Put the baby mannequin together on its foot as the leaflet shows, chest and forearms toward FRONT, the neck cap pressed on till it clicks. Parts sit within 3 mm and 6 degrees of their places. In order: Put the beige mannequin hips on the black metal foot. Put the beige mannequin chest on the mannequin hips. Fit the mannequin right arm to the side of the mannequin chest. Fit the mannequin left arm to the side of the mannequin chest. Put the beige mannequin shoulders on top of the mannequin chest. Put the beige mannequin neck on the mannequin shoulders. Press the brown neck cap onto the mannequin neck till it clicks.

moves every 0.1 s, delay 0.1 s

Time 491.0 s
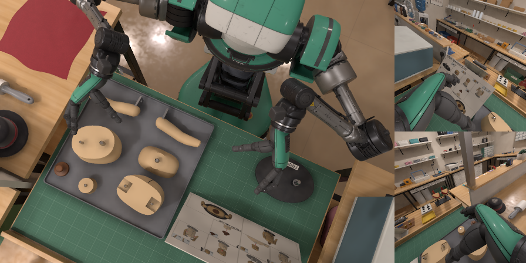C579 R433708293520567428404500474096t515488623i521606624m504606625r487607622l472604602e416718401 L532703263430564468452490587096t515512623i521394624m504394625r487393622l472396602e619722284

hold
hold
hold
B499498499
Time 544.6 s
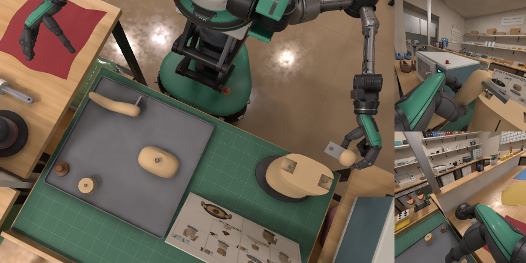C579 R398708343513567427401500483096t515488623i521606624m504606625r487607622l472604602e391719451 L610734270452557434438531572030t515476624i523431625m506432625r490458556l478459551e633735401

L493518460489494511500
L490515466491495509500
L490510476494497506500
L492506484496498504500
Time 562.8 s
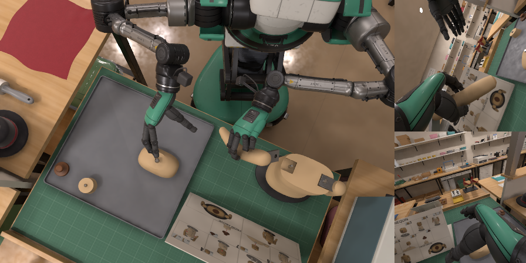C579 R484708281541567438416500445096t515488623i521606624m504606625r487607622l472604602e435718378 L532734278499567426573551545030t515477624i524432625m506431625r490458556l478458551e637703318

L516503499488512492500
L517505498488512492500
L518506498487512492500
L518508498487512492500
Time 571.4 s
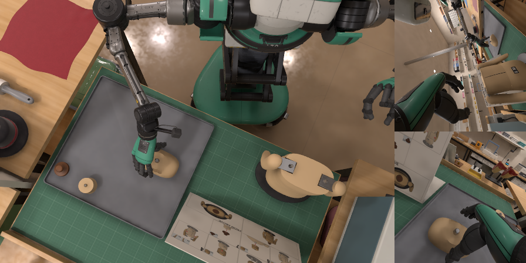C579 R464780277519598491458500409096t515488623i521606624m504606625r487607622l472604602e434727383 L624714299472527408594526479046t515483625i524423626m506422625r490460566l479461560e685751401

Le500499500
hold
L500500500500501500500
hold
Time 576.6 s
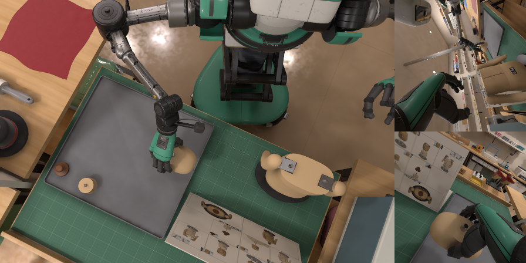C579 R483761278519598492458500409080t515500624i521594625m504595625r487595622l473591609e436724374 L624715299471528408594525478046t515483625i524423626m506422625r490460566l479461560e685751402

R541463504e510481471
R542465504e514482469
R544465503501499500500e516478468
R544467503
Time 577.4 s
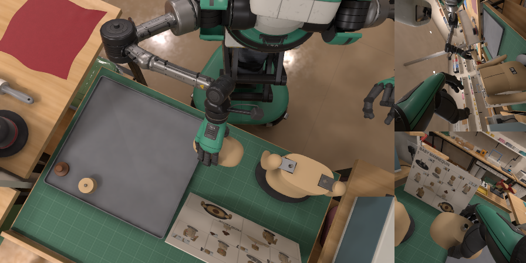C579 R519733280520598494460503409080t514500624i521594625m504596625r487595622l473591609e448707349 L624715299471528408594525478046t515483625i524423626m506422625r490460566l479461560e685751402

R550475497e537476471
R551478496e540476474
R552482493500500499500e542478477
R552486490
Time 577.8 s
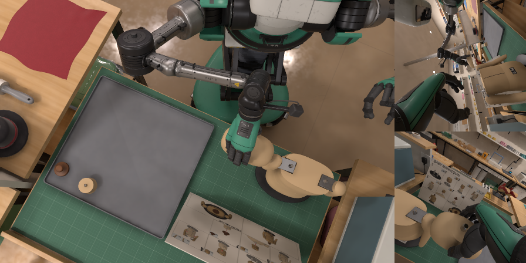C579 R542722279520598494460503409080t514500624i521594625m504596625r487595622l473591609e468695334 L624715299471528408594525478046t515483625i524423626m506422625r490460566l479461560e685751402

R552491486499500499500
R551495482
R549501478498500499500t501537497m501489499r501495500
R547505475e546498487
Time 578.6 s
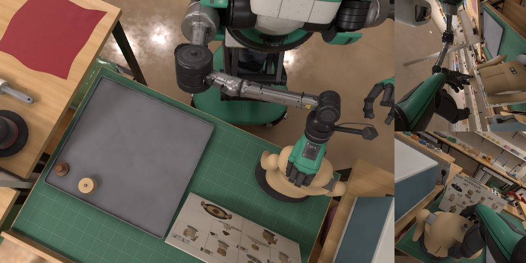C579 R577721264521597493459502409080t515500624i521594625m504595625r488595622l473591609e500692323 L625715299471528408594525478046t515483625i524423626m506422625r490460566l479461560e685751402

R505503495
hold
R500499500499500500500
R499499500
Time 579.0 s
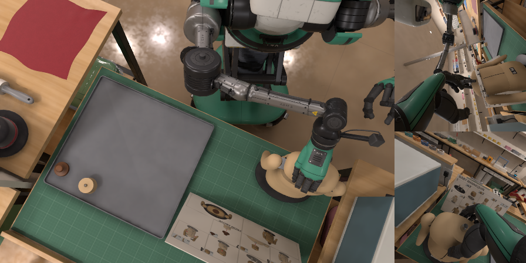C579 R580723261522597492460501409080t515500624i521594625m504595625r488595622l473591609e504693322 L624715299471528408594525478046t515483625i524423626m506422625r490460566l479461560e685751402

hold
R498501498499501500500
R498502496499502501500t502537497i499480500r500494501
R498504497
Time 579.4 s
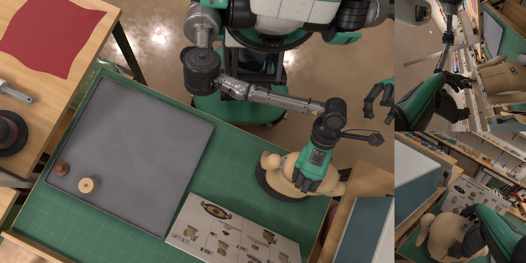C579 R580723260521597490459500409080t515500624i521594625m504595625r488595622l473591609e504694322 L624715299471528408594525478046t515483625i524423626m506422625r490460566l479461560e685751402

R499505499
R500506500
R500507500
R500510501
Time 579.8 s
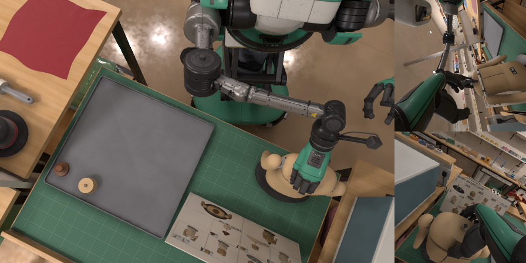C579 R579725260520597490458500409080t515500625i521594625m504595625r487595622l473591609e503695322 L624715299471528408594525478046t515483625i524423626m506422625r490460566l479461560e685751402

R499511501
R499508500
hold
hold
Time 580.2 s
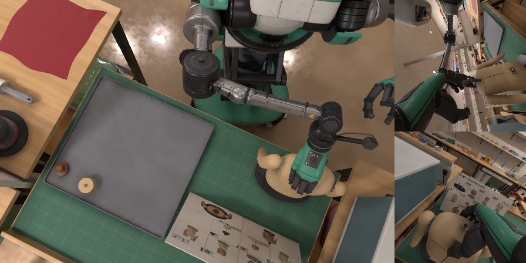C579 R579729260520597490458499409080t515500625i521594625m504595625r487595622l473591609e503696321 L624715299471528408594525478046t515483625i524423626m506422625r490460566l479461560e685751402

R500500500t501528499i500485501m500492500r501497500
Rt500509501i500495501m500497500r500499500
Rt500499500i500501500m500501500r500501500
Rt500499500i500501500m500501500r500501500l500501499
Rt500499500i500502500m500502500r500502500l500502499
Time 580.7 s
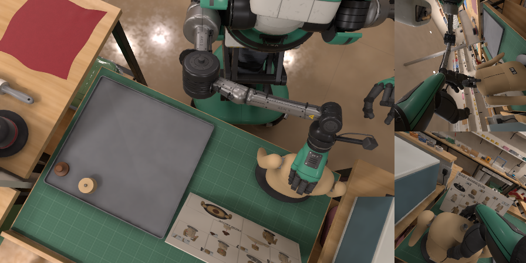C579 R579729260520597490458499409084t516497624i521595625m504596625r487596622l473591609e503696321 L624715299471528408594525478046t515483625i524423626m506422625r490460566l479461560e685751402

R500499500t500499500i500502500m500503500r500503500l500503499
Rt500495500i500506500m500506500r500506500l500507497
Rt500492499m500507500r500507500l499511495
Rt500494499l499510495
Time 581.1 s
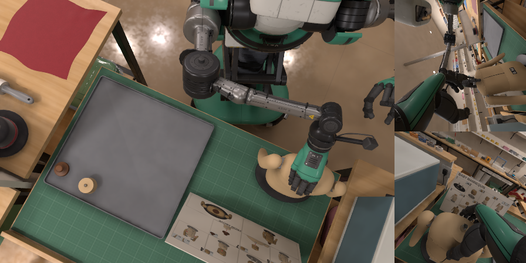C579 R579729260520597490458500409095t515492624i521601625m504602625r487602622l473594607e503696321 L624715299471528408594525478046t515483625i524423626m506422625r490460566l479461560e685751402

Ri500503499l499509496
Rr500501500l499506497
hold
Rt500501500
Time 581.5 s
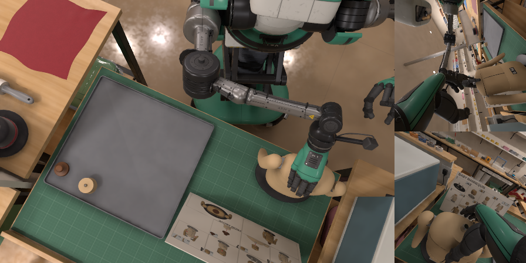C579 R579729260520597490458500409096t516489623i521604625m504604625r487604622l472602604e503696321 L624715299471528408594525478046t515483625i524423626m506422625r490460566l479461560e685751402

hold
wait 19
R499492501
R499485501e502491504
R498480501
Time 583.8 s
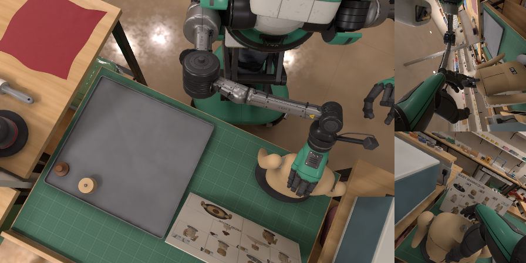C579 R579726260520597490458500409096t516490623i521604624m504604625r487605622l472602603e503695322 L624715299471528408594525478046t515483625i524423626m506422625r490460566l479461560e685751402

R498481501
R499488501
hold
hold
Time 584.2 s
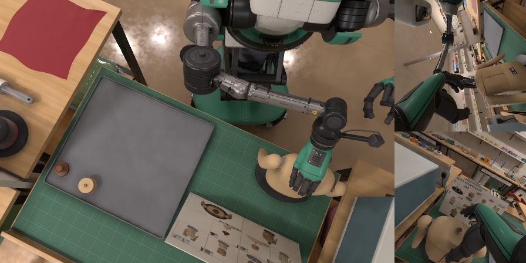C579 R579721260520597490458500409096t516490623i521604624m504604625r487605622l472602603e503692323 L624715300471528408594525478046t515483625i524423626m506422625r490460566l479461560e685751402

R500500500
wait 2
Rt499499500r500495500
Ri501501500m501501500r500472498l501486505
Rt500498500i502501500m502502500r501442475l505455501
Ri502501500r502445455l507438477
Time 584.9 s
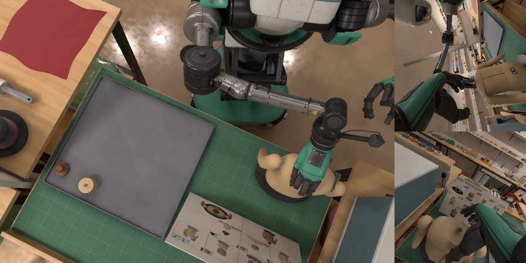C579 R579721260520597490458500409096t515488623i522606624m505605625r485573618l473585610e504692323 L624715299471528408594525478046t515483625i524423626m506422625r490460566l479461560e685751402

Rr505466452l505453453
Rr503492469l505482458
Rr500499487l500501478
Rr500500494l501502492
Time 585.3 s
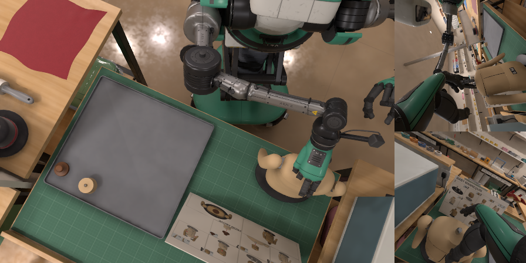C579 R579721260520597490458500409096t516488623i523606624m506606625r490541569l479538564e504692323 L624715299471528408594525478046t515483625i524423626m506422625r490460566l479461560e685751402

R495499500499501500500t499509501i500496501m500496500l500501496
R485496500498504499500i500490501m500490500
R471497501497507499500t500508501i500488501m500488500
R457505501496510498500t500506500i501495500m500495500
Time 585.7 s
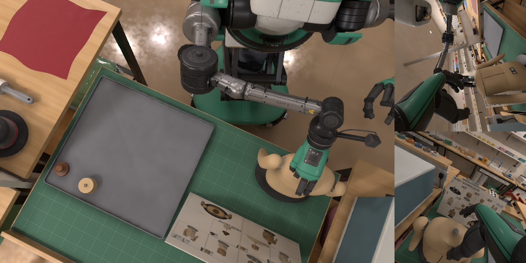C579 R575720260521597487455498411088t515496624i523598626m506600625r490540566l479539560e501692323 L625715299471528408594525478046t515483625i524423626m506422625r490460566l479461560e685751402

R447514501496512498500t500505500i501496500m500495500e456504508
R444519501496513498500t500507501i500499500r500500499e454506511
R444519501495513498500t500501500i500500499m500499500e457507513
R445520501495513499500t500501500i500499500m500499500
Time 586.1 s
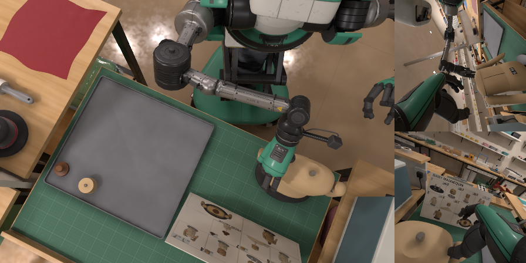C579 R554726260521595478440494420076t515502625i524593626m506593625r490540566l479539560e485694326 L624715299471528408594525478046t515483625i524423626m506422625r490460566l479461560e685751402

R445520500496513499500
R444523500496513499500
R441527498496513500500t491509501r500500501e465515518
R439531497496513501500t487514502e467515520
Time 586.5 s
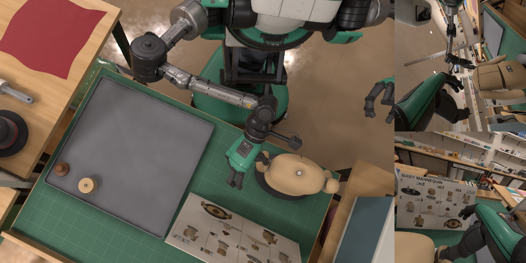C579 R530731261521591466425493434089t532488622i524592626m506593625r490540566l479539560e464700335 L625715301471527408594526478046t515483625i524423626m506422625r490460566l479461560e685751402

R440535495496513502500t483518503e470519519
R445527495494513501500t491508500e474516520
R447518500494513500500t497500500
R447517503494513499500t500497500
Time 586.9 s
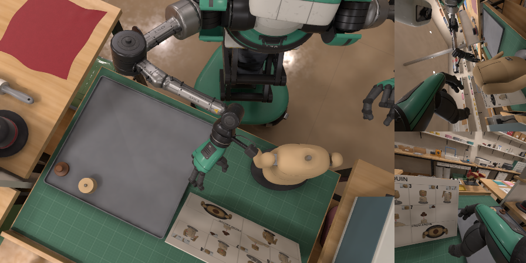C579 R505743259515589457414490449073t513505624i524592626m506593625r490540566l479539560e452707344 L624715299471528408594525478046t515483625i524423626m506422625r490460566l479461560e685751402

R445519502495514499500
R445520499495514499500
R445520498495513498500t501499500e484513522
R446520499495513498500
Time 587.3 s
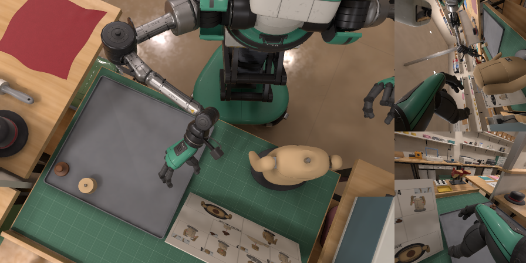C579 R486750260509586449407489465076t515502625i524592626m506593625r490540566l479539560e446713351 L624715299471528408594525478046t515483625i524423626m506422625r490460566l479461560e685751402

R446519501495513498500
R446519501495514498500
R445520500495514498500
R446520500495513498500
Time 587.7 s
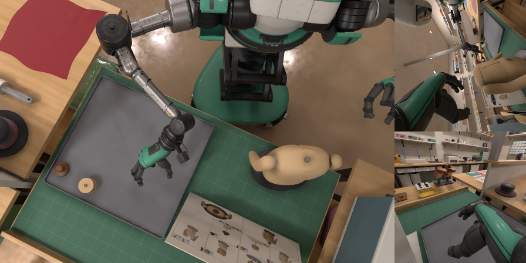C579 R460759259501581442401491486076t515501625i524592626m506593625r490540566l479539560e439720362 L624715300471528408594525478046t515483625i524423626m506422625r490460566l479461560e685751402

R446519500494513498500e495507513
R446519500494513498500e496506512
R446519500495513498500e497506509
R446520501495514498500e498505505
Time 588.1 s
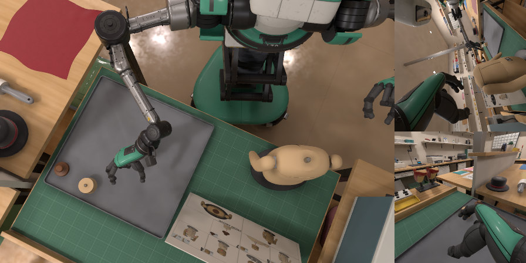C579 R440766259493577437400493502076t515501625i524592626m506593625r490540566l479539560e438722366 L624715300471528408594525478046t515483625i524423626m506422625r490460566l479461560e685751402

R446519500495514498500
R447519500495513498500
R450518500495513498500
R457516501495511499500
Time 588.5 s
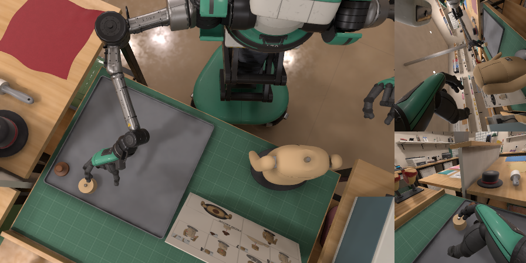C579 R415775259482573434403498524076t515501625i524592626m506593625r490540566l479539560e437725367 L624715299471528408594525478046t515483625i524423626m506422625r490460566l479461560e685751402

R466512500496509499500
R476508500498506499500
R485505500499504500500
R493502500499502500500
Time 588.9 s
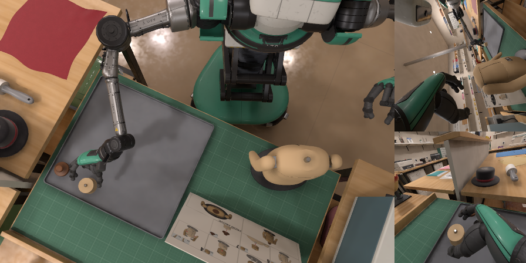C579 R404779260477570433406500533076t515501625i524592626m506593625r490540566l479539560e438726365 L624715299471528408594525478046t515483625i524423626m506422625r490460566l479461560e685751402

hold
hold
hold
R500504499
R500509497501500500500
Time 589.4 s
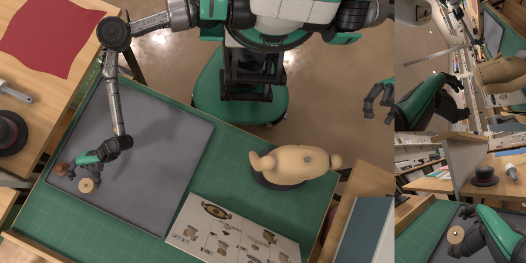C579 R403780259476570433406500534076t515501625i524592626m506593625r490540566l479539560e438726364 L624715299471528408594525478046t515483625i524423626m506422625r490460566l479461560e685751402

R499515496e504498489
R499517495e504500489
R498515495
R498516497
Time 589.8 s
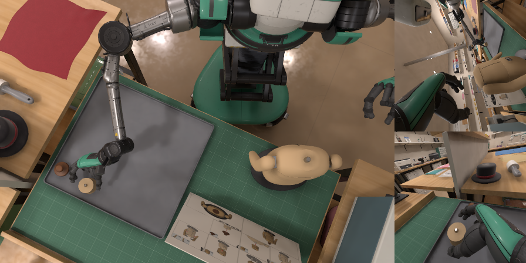C579 R403785258476570433406500534076t515501625i524592626m506593625r490540566l479539560e439726361 L624715299471528408594525478046t515483625i524423626m506422625r490460566l479461560e685751402

R499510496
R499508498
R500504499
hold
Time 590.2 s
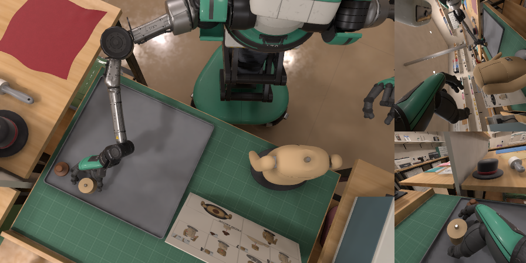C579 R402790256476570433406500533076t515501625i524592626m506593625r490540566l479539560e440728358 L624715299471528408594525478046t515483625i524423626m506422625r490460566l479461560e685751402

hold
Rt500502500i500498500m500497500
Rt500504500i500496500m500495500
Ri500496500
Rt500504500i500496500m501495500
Rt500504500i500496500m501495500
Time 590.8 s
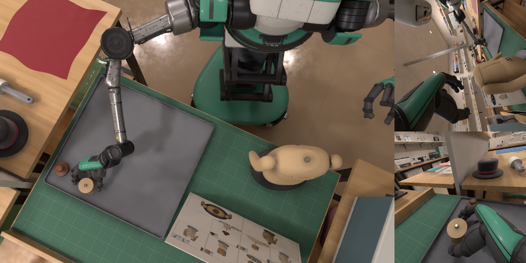C579 R402790256476570433406500534069t515505625i524588626m506588625r490540566l479539560e440728358 L624715299471528408594525478046t515483625i524423626m506422625r490460566l479461560e685751402

Ri500496500m500495500
Rt500503500i500496500m500495500
Rt500504500i500495500m500495500
Ri500495500m500495500
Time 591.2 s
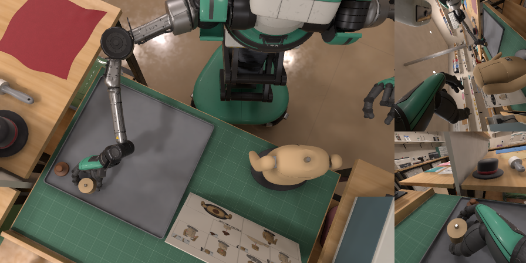C579 R402790256476570433406500534059t515508625i524583626m506582625r490540566l479539560e440728358 L624715299471528408594525478046t515483625i524423626m506422625r490460566l479461560e685751402

Rt500504500i500495500m500495500
Rt500504500i500495500m500495500
Rt500504500i500495500m500495500
Rt500499500i500495500m500500499
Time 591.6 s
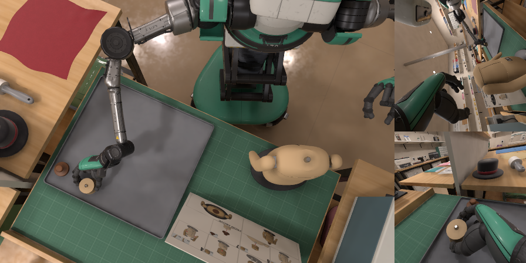C579 R402790256476570433406500534051t515512625i524577626m506577626r490540566l479539560e440728358 L624715299471528408594525478046t515483625i524423626m506422625r490460566l479461560e685751402

Rt500501500i500499500m500499500
Rt500514498i499494499m500494498r500500498l500500499
Rt502529495i499489498m499487497r500500497l501500497
Rt503537491i498484496m499483495
R500499500t503535491i498483496r500500497
